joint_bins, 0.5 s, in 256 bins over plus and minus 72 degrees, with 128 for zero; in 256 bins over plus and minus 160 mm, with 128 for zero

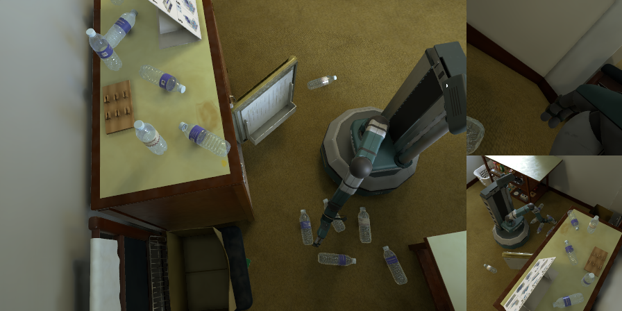R joints -53 60 107 -48 1, 420 504 162, 24 34 -91, 56 71 42, 74, tips 15 2 124, 21 91 125, 4 91 126. Torso joints 17. Base. Camera 716 631 2001, 7 -36 -93, -99 11 -12

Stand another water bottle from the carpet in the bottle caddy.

109 140 114 128 105 195 128 128 128 128 128 128 128 128 128 128 128 128 128
